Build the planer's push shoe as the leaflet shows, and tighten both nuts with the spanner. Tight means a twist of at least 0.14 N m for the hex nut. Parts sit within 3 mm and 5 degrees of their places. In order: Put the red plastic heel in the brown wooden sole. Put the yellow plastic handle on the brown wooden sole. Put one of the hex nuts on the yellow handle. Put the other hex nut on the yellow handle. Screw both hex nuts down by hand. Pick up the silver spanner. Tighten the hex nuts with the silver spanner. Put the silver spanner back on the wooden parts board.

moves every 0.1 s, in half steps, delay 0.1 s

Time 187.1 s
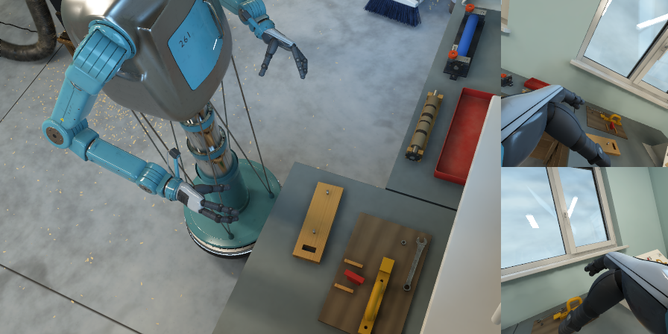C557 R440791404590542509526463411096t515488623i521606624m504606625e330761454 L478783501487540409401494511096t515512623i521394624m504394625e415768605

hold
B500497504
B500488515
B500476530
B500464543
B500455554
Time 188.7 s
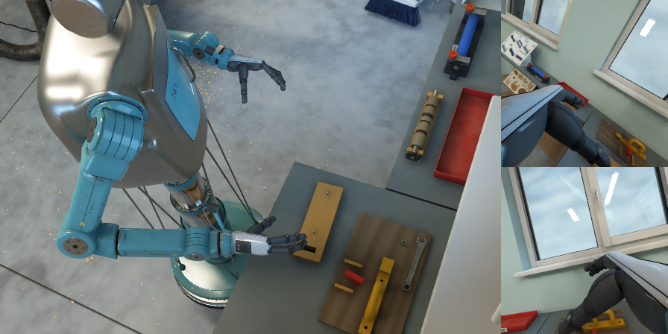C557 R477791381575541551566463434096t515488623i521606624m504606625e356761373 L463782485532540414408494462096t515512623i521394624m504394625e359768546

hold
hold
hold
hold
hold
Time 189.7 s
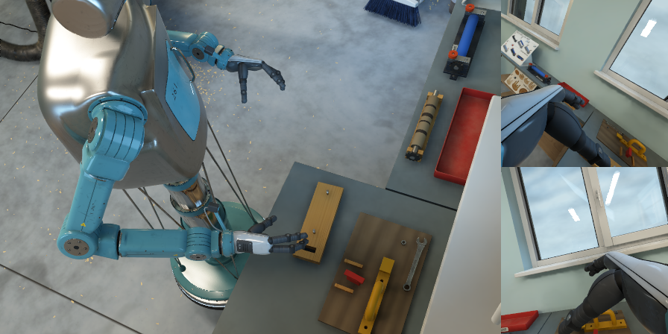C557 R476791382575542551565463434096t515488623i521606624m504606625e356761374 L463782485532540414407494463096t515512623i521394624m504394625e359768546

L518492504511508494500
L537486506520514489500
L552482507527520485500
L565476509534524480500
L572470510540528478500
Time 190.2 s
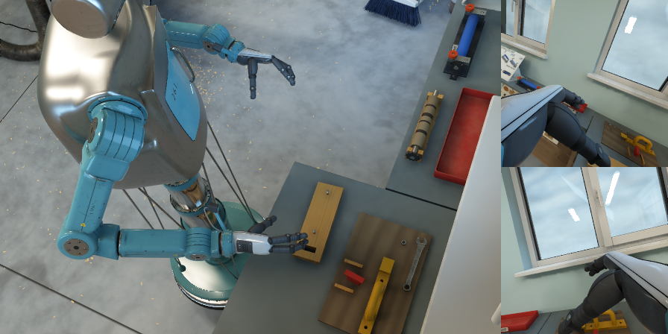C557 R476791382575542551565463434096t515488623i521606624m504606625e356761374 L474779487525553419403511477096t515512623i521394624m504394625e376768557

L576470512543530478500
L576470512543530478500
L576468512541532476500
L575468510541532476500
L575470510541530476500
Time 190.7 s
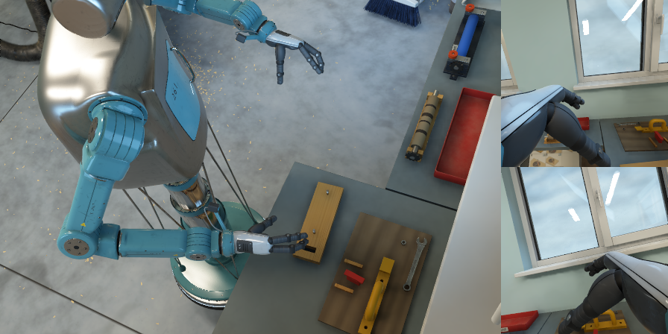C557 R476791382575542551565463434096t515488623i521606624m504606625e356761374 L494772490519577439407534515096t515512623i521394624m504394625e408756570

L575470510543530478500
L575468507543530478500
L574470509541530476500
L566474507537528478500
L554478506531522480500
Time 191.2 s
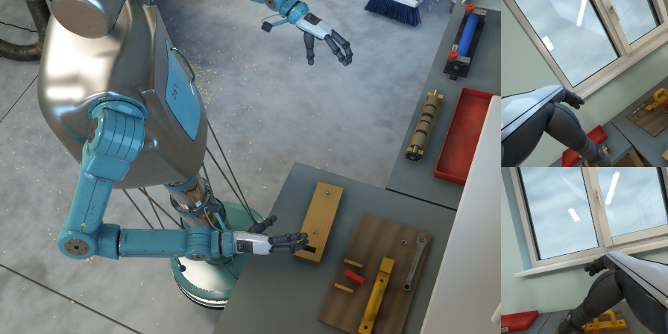C557 R476791382575542551565463434096t515488623i521606624m504606625e356761374 L514765493524591465425539553096t515512623i521394624m504394625e430742569

L538484504523516486500
L523490503514510492500
L510496501
L503498500
L500500500500500500500
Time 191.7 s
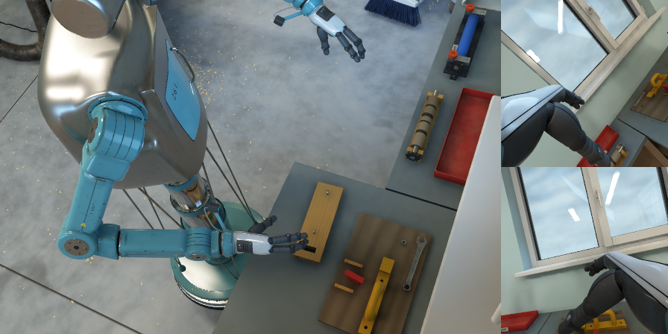C557 R476791382575542551565463434096t515488623i521606624m504606625e356761374 L520763495528593474432538563096t515512623i521394624m504394625e436738567

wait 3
R504502501499500501500
R514506503494498503500
R528510509491494506500
R542516511486490508500
R555518516480486511500
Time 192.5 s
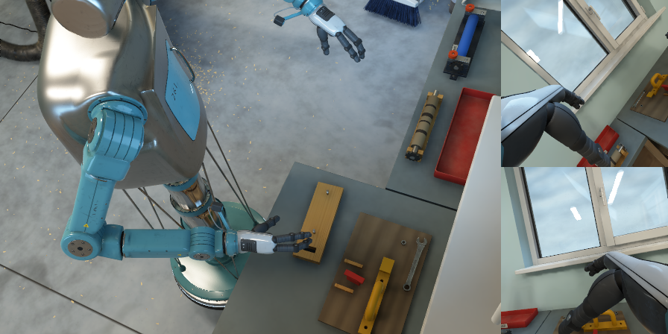C557 R481792383572546551568461438096t515488623i521606624m504606625e362764372 L520763495528593474432538563096t515512623i521394624m504394625e436738567

R565518520474482514500e568522472
R572516524469476517500e579522472
R576510526463470517500e591518469
R576504523458464517500e599508466
R572494519452460517500e606498465
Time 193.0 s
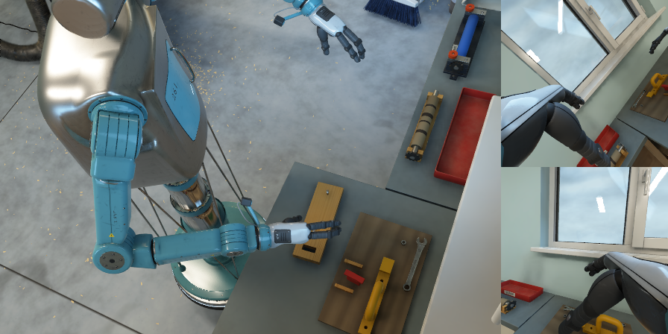C557 R499797389553569549584458466096t515488623i521606624m504606625e384768363 L520763495528593474432538563096t515512623i521394624m504394625e436738567

R566484513449454514500e609488462
R561474504446450511500e609478462
R551462495446448508500e605468464
R540450483448448507500e596458464
R530444473450448507500e588450466
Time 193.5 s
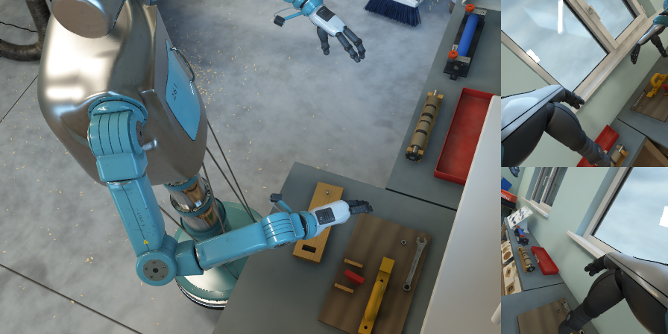C557 R514792389527593526591466526096t515488623i521606624m504606625e412762353 L520763495528593474432538563096t515512623i521394624m504394625e436738567

R521438468453448507500e578444468
R513434462459452504500e565442472
R506434460465456504500e551446475
R500440463472462503500e541450479
R497446466477468503500e531458483
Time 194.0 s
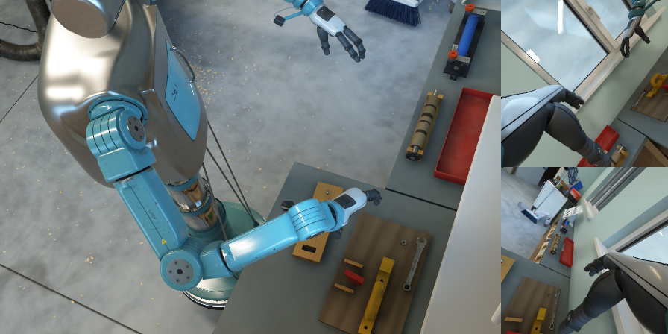C557 R518775379517598498569490571096t515488623i521606624m504606625e428747346 L520763495528593474432538563096t515512623i521394624m504394625e436738567

R496456473482474501500
R497468480487482501500
R497484489493490501500
R499494496
hold
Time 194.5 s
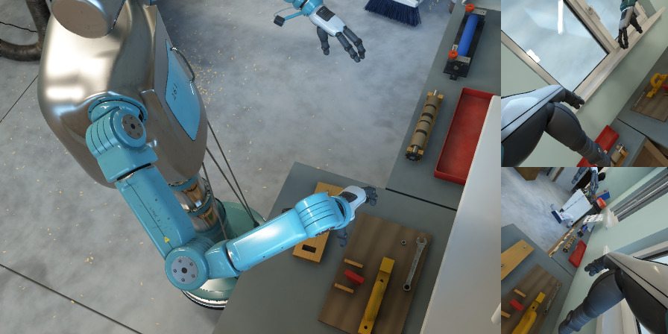C557 R517766373517598488555500583096t515488623i521606624m504606625e432741344 L520763495528593474432538563096t515512623i521394624m504394625e436738567

hold
hold
R500504500 L500504500
R500514500e500510497 L500514500e500520497
R500524500e501520496 L501524499e501534496
R500532500e501530496 L501534499e501542496
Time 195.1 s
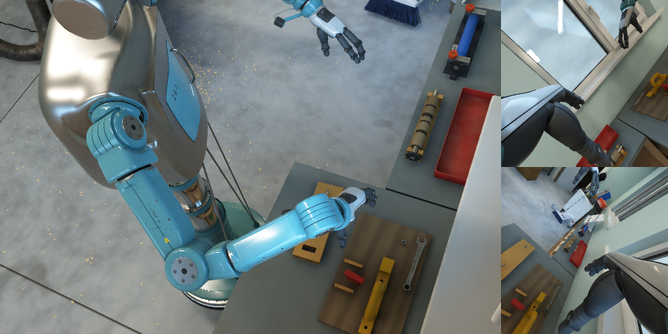C557 R517769373517598488556500583096t515488623i521606624m504606625e432744343 L520766494527593474432537563096t515512623i521394624m504394625e436742567

R501538499e500536497 L501538501e500546497
R500548500e500540497 L500548500e500550497
R500552500e497542497 L500552500e500552497
R500548500e500540497 L500546500e501550499
R500544500e500540497 L500544500e501548499
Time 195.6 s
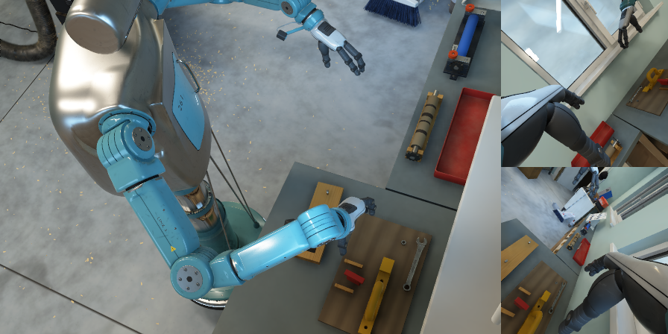C557 R517782373517598488556500583096t515488623i521606624m504606625e431754343 L520778494527593474432538563096t515512623i521394624m504394625e435755566

R500544500e500540497 L500544500e501546499
R500540500e501538499 L500540500e503544500
R500538500e503538497 L500536500e504542501
R500540500e501538496 L500540500e504544501
R500544500e501540496 L500544500e503546500
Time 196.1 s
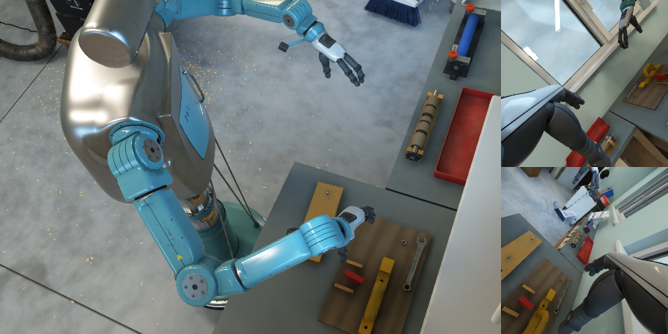C557 R517793373517598488556500583096t515488623i521606624m504606625e431765342 L520789494527593474432538563096t515512623i521394624m504394625e436767566

R500542500e501540496 L500542500e503546500
R500542500e501540496 L500542500e503546500
R500540500e503540497 L500542500e504546501
R500542500e503540497 L500544500e504546501
R500540500e501538496 L500540500e504546501
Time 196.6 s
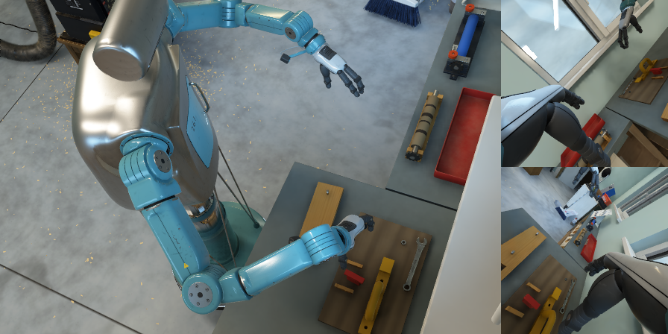C557 R517804373517598488556500583096t515488623i521606624m504606625e431776341 L520801494528593474432538563096t515512623i521394624m504394625e436780567

R500540500e501538496 L500540500e504546501
R500542500e501538496 L501542501e504546501
R500542500e501538496 L500542500e504546501
R500540500e503538494 L500540500e504544501
R500542500e503538494 L500540500e506546503
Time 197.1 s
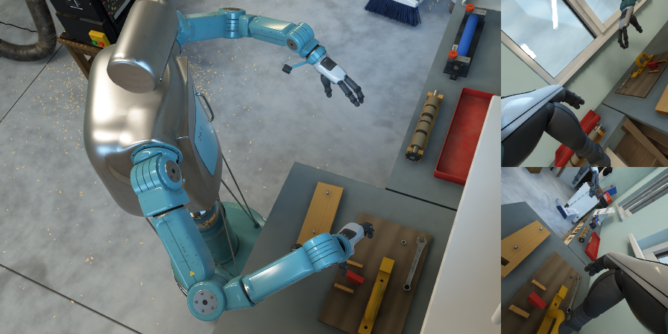C557 R517815373517598488556500583096t515488623i521606624m504606625e432786339 L520812494527593474432538563096t515512623i521394624m504394625e437792567

R500544500e503538494 L500542500e506548503
R500542500e501538493 L500542500e506548503
R500540500e501538493 L500542500e504548501
R500538500e501536493 L500540500e506548503
R500532500e503532492 L500532500e508546503
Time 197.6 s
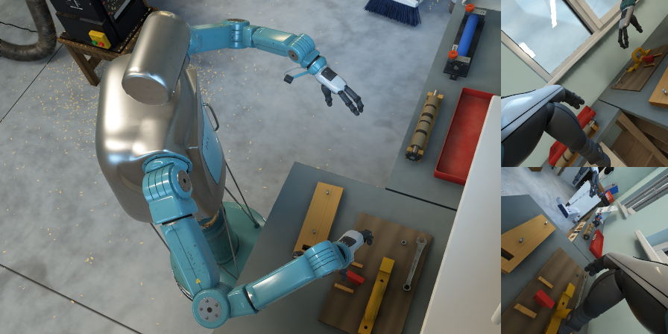C557 R517827373517598488556500583096t515488623i521606624m504606625e432797337 L520823494527593474432538563096t515512623i521394624m504394625e438805568

R499524499e503524492 L500522500e508536503
R499512499 L500512500e504520501
L497504500e500506500
L497500500e499500499
hold
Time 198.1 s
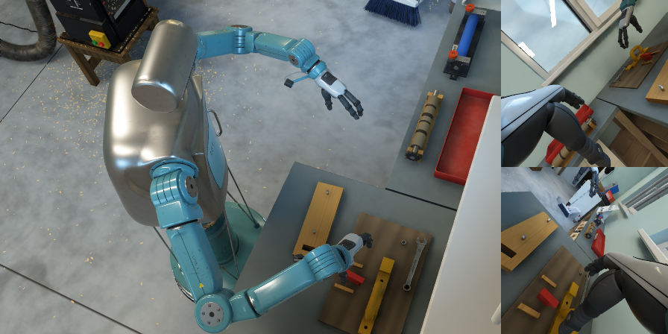C557 R517829373518598488556500583096t515488623i521606624m504606625e432800336 L520826495528593474432538563096t515512623i521394624m504394625e439810569

hold
hold
R500512500t500504501i500497501m500496500
R500528500t500509501i500491501m500490500
R499550499500498500500t500511501i500489501m500488500
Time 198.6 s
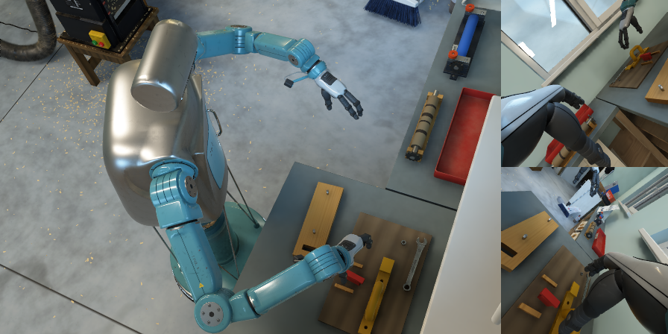C557 R517832373517598488556500583096t515492624i521602625m504602625e431801337 L520826494528593474432538563096t515512623i521394624m504394625e439810568

R499566499t500513500i500488500m500488500
R499570499t500512500i500489500m500488500
R499564499t500512500i500489500m500488500
R499544499t500514500i500488500m500488500
R500524500t500513500i500489500m500488500
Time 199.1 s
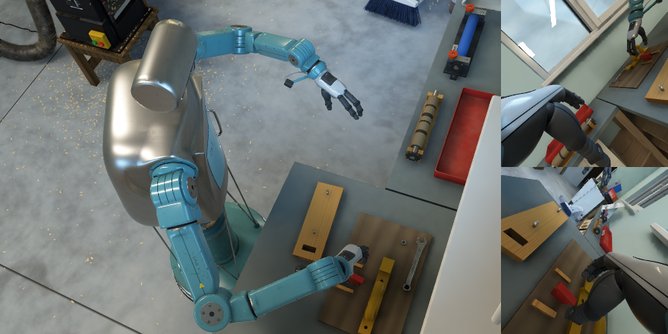C557 R516848372517598489555500584058t515510624i521583626m504583625e429807339 L520826494527593474432538563096t515512623i521394624m504394625e439810568

Rt500511500i500488500m500488500
Rt500509500i500488500m500488500
R500500500t500500499i500498500m500499500
Rt501511498i500492498m500496499
Rt500502500i500497500m500497500
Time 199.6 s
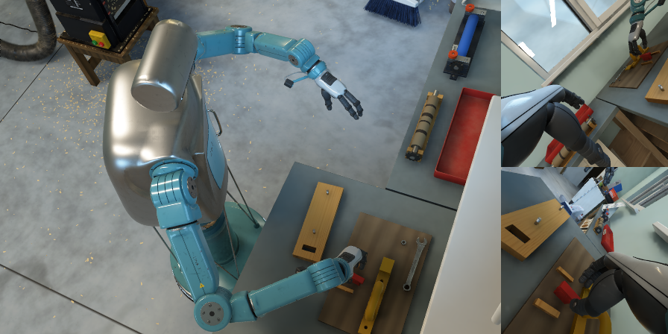C557 R516849372517598489555500584035t515522624i521571625m504572625e429807339 L520826494528593474432538563096t515512623i521394624m504394625e439810568

hold
Rt500499500m500499500
R500504500t501513497i500492498m500496499
R500510500t500501500i500499500m500499500
R500520500t500507498i500495498m500496499
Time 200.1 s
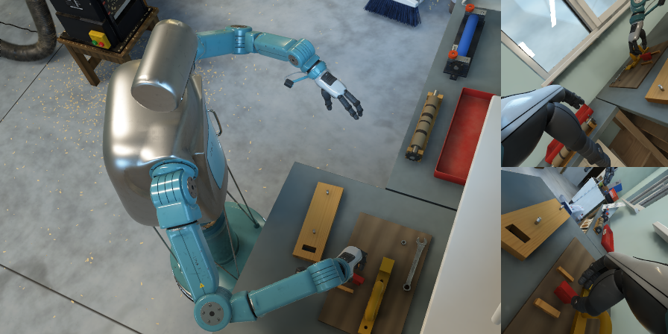C557 R516850372517598489555500584018t516531623i521563624m504566625e428807339 L520826494528593474432538563096t515512623i521394624m504394625e439810568

R500530500t499494502i500505501m500502501
R500532500
R500524500
R500512500m500501500
R500504500
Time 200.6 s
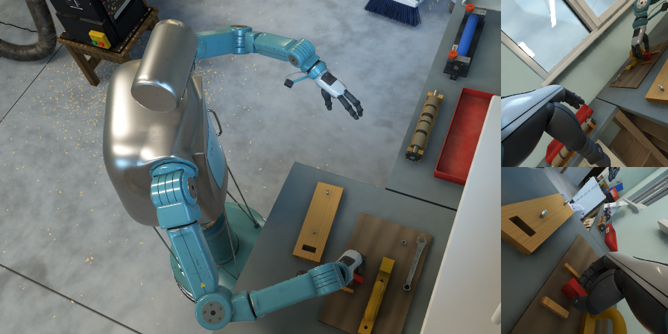C557 R516857372517598489555500584027t515526624i521568625m504568626e428810341 L520826494528593474432538563096t515512623i521394624m504394625e439810568

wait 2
Rt500506500i500495500m500495500
R500500500
Rt500506500i500495500m500495500
Rt500505500i500495500m500495500
Rt500505500i500495500m500495500
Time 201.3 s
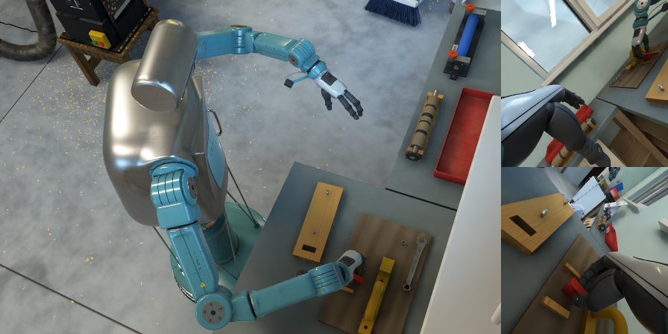C557 R516857372517598489555500584017t515531625i521563625m504563625e428810341 L520826494528593474432538563096t515512623i521394624m504394625e439810568

Rt500505500i500495500m500495500
Rt500503499i500498499m500499499
Rt501509497i500495498m500498498
Rt501515494i499492496m500496497
Rt502517494i499490497m500495498
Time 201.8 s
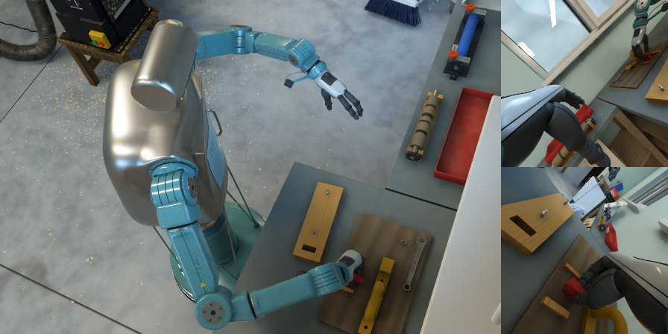C557 R516857372517598488555500584012t515533625i521560625m504561625e428810341 L520826494528593474432538563096t515512623i521394624m504394625e439810568

Rm500494498
Rt501515495i500489497
Ri500489496
hold
hold
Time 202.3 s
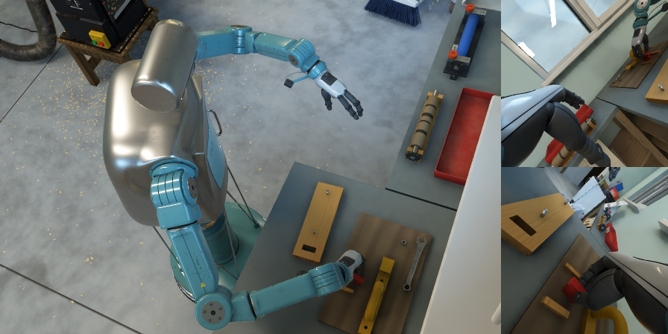C557 R516857372517598489555500584011t515534624i521560625m504560625e428810341 L520826494528593474432538563096t515512623i521394624m504394625e439810568

R500492500
R499484501
R496470504
R489460508500498500500
R474460520501494501500
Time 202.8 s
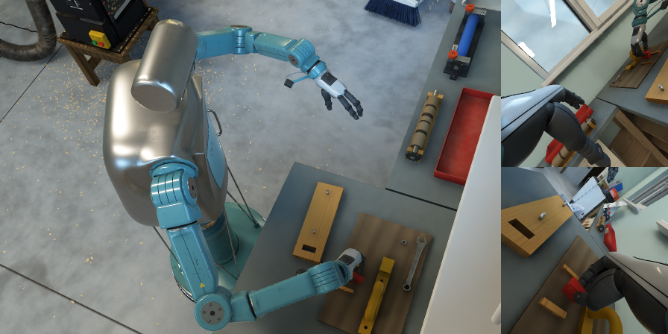C557 R516852373517598489555500584011t515534624i521560625m504560625e428807339 L520826494528593474432538563096t515512623i521394624m504394625e439810568

R456468532503488500500
R436480549503484500500
R423488559503482500500
R419494563503482500500
R419496563504482501500
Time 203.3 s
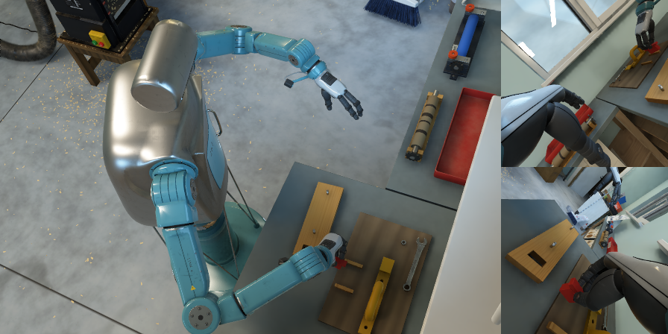C557 R501846385519598493544498590010t515534624i521560625m504559625e419803335 L520826494527593474432538563096t515512623i521394624m504394625e439810568

R430504555504484501500
R445512544501486501500
R465520527501490501500
R482522515
R491520506
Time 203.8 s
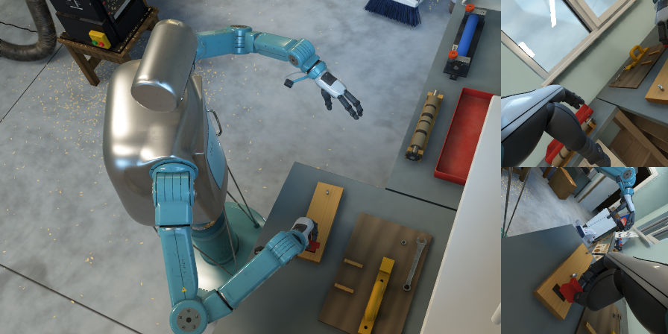C557 R486848397519598497533497594010t515534624i521560625m504559625e413804334 L520826495527593474432538563096t515512623i521394624m504394625e439810568

R499514501
R500508500
hold
R500500500
hold
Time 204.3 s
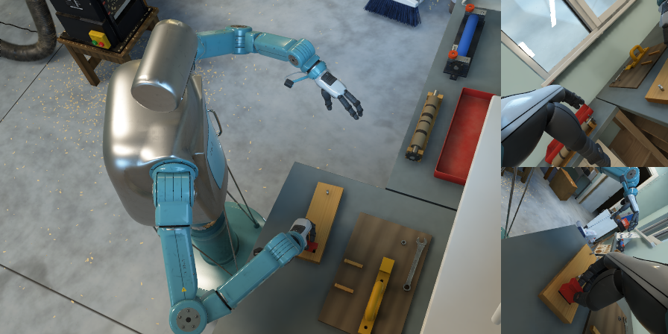C557 R485851397519598497533497595010t515534624i521560625m504559625e412805335 L520826494528593474432538563096t515512623i521394624m504394625e439810568

hold
R500500500500502494500
R497498500501504487500
R496498501503508480500
R496498501503510475500e446516511
R496498499503508477500
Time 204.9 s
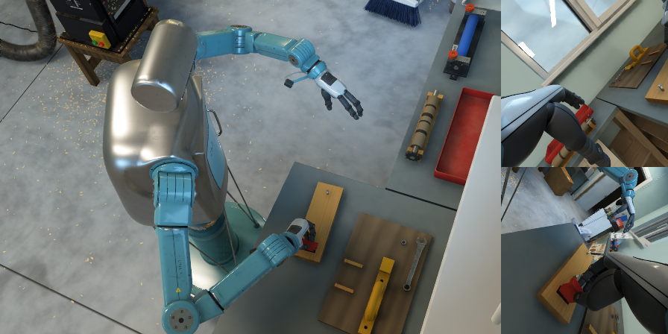C557 R485851398532595497537491593010t515534624i521560625m504559625e404806336 L520826494527593474432538563096t515512623i521394624m504394625e439810568

R496498499501506484500
R499498499500502492500t503515495i499489496m501497499
hold
hold
R501504501499502499500
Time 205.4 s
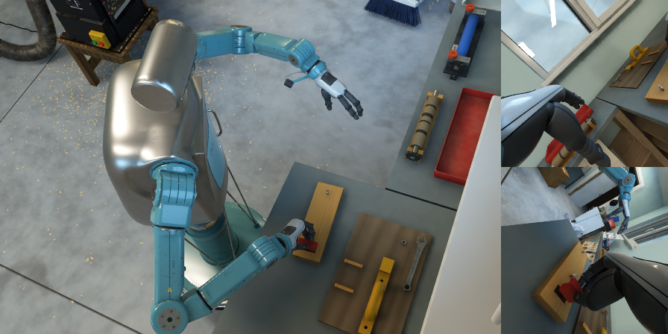C557 R485850397539592497538487592010t515534624i521560625m505559625e399807337 L520826494528593474432538563096t515512623i521394624m504394625e439810569

R500508503497502497500
R499512501499502499500
R499514501
R500518500
R500520500
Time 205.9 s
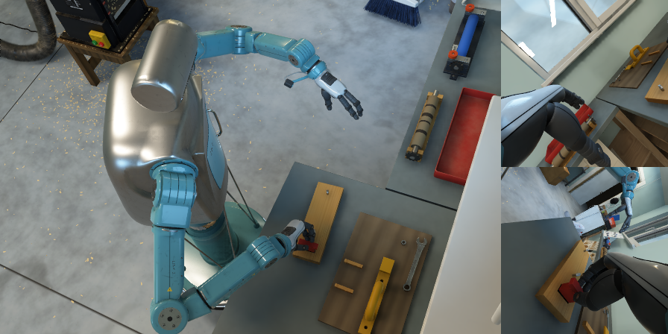C557 R485853398540592495539488591010t515534624i521560625m505559625e398810339 L520826494528593474432538563096t515512623i521394624m504394625e439810568

R500520500
R500520500
R500518500
R500514500
hold
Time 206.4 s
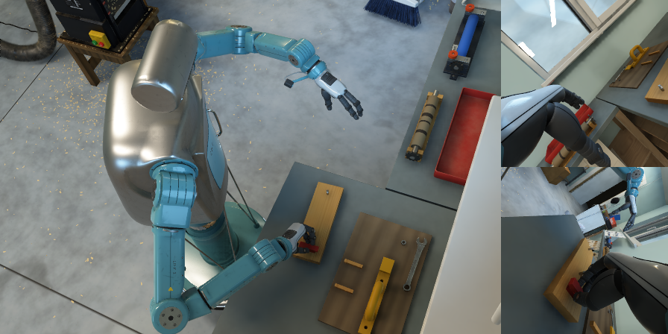C557 R485858397540592495539488591010t515534624i521560625m505559625e398811340 L520826494528593474432538563096t515512623i521394624m504394625e439810568

hold
Rt502511496i499492497m500497499
Rt501504499i500497499m500499500
Rt500499500i500501500m500501500
Rt500499500i500501500m500502500
Rt500498500i500502500m500502500
Rt500498500i500502500m500503500
Rt500494500i500506500m500506500
Rt500489500i500511500m500513500
Rt500486500i500514500m500515500
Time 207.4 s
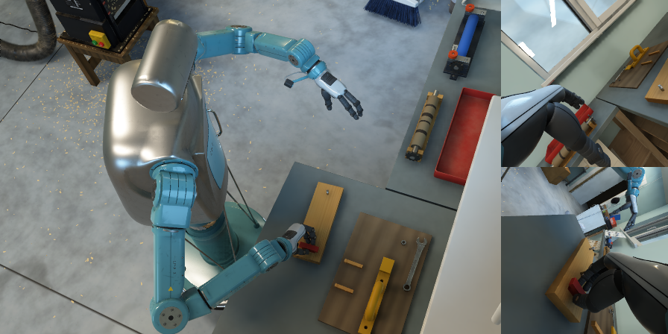C557 R485859397540592495539488591021t515529624i521565625m505564625e398811340 L520826494528593474432538563096t515512623i521394624m504394625e439811569

Rm500511500
hold
hold
hold
hold
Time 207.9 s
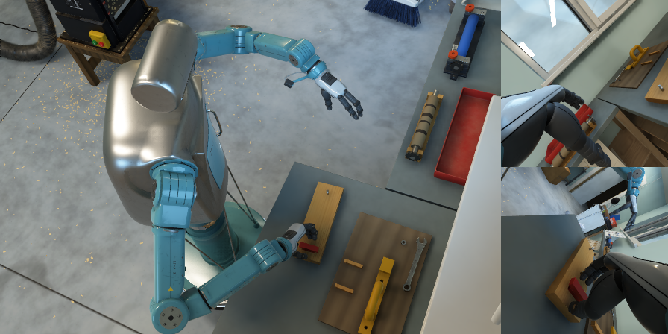C557 R485859398540592495539488591046t515517624i521577625m505578625e398811340 L520826494528593474432538563096t515512623i521394624m504394625e439810569

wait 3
R500494500
R500486500
R504474496499506501500
R511462492497512503500
R524456482497522508500
R535456473496532513500e535520510
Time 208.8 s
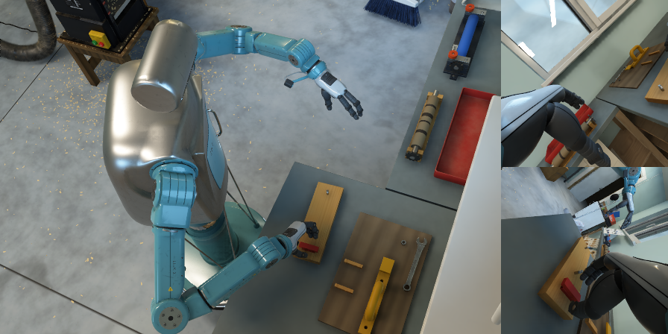C557 R487852396538592492545489589046t515517624i521577625m505578625e400811340 L520826494528593474432538563096t515512623i521394624m504394625e439810569

R547460465496544516500
R552464459497552520500
R557470455499554521500
R557472455500554520500
R555474454501554518500
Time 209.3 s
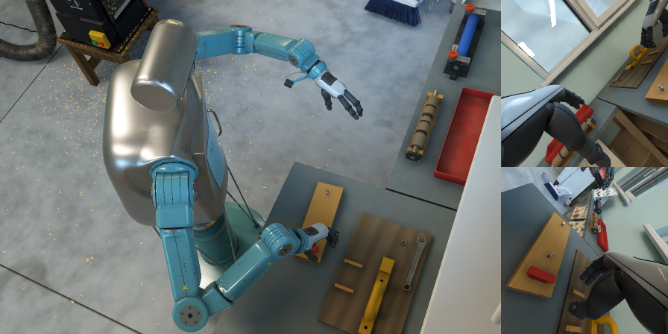C557 R499843385515596478579502561046t515517624i521577625m505578625e418816343 L520826494528593474432538563096t515512623i521394624m504394625e439810568

R555476454503554520500
R557478452506554520500
R558480451507556518500
R557482452508554517500
R555484451510554516500
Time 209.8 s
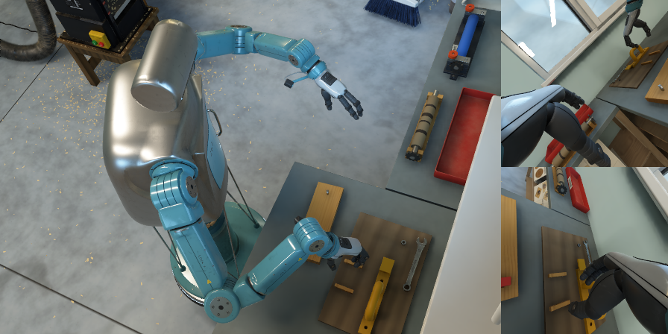C557 R513837372486598484597517515046t515517624i521577625m505578625e439814349 L520826494528593474432538563096t515512623i521394624m504394625e439810568

R555486448511554514500
R555488448513554513500
R550496454513550513500
R541506459511542509500
R531514469508530506500
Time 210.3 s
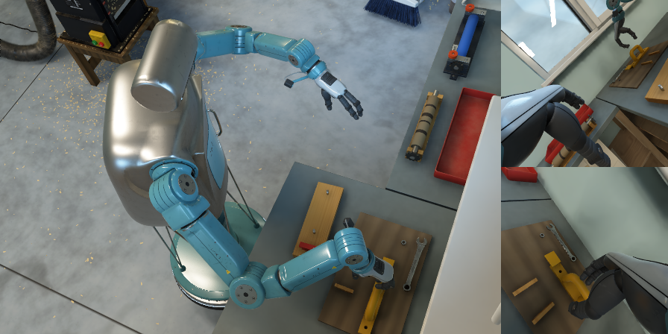C557 R526834360469595507590532471046t515517624i521577625m505578625e454808355 L520826494528593474432538563096t515512623i521394624m504394625e439810568

R521520479506520503500
R510518490503510500500
R503514497499504499500
R500508500
R500504500
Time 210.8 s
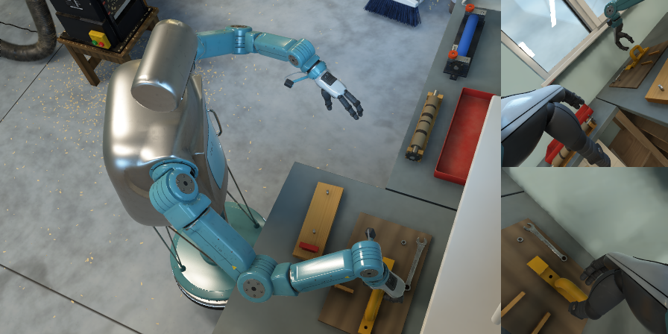C557 R530838356469594514585535460046t515517624i521577625m505578625e456808357 L520826494528593474432538563096t515512623i521394624m504394625e439810568

hold
hold
R500508500
R499518499501500499500
R499530499
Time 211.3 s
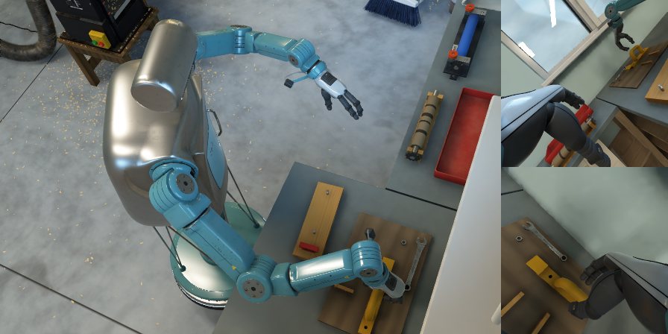C557 R530839356469594514585534461046t515517624i521577625m505578625e455809357 L520826494528593474432538563096t515512623i521394624m504394625e439810568

R499536499
R500530500
R499522501
hold
hold
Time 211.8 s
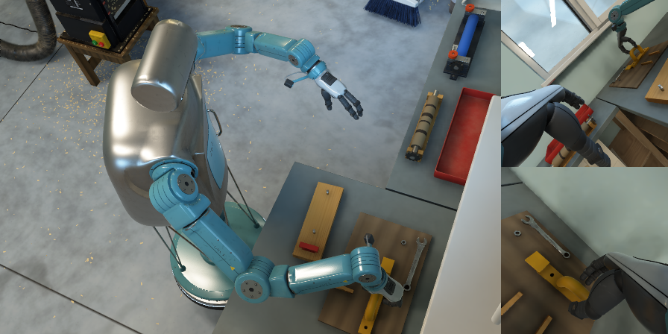C557 R530847356469594515585534461046t515517624i521577625m505578625e453811358 L520826494528593474432538563096t515512623i521394624m504394625e439810568

R501500499
hold
hold
Rt501503500i500497500m500498500
Rt501505500i500495500m500496500
Rt500505500i500495500m500496500
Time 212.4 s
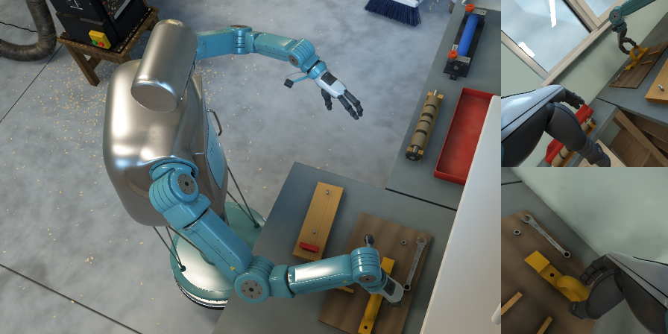C557 R530847356469594515585534461042t515519624i521575625m505576625e454811358 L520826494528593474432538563096t515512623i521394624m504394625e439810568

Rt500504500i500495500m500496500
Rt500504500i500495500m500496500
Ri500495500m500496500
Rt500504500i500495500m500496500
Rt500504500i500495500m500496500
